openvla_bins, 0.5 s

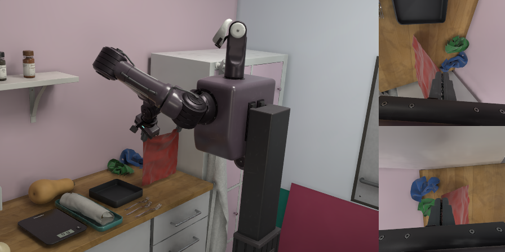R -52 15 2010, -34 67 66, 66 67 -34, 2. L -200 54 1831, -22 59 78, -67 -67 32, 2. Base. Camera 1708, 6 -96 -27

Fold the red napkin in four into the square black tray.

125 140 129 111 120 137 7 126 139 129 128 128 127 6 128 128 128
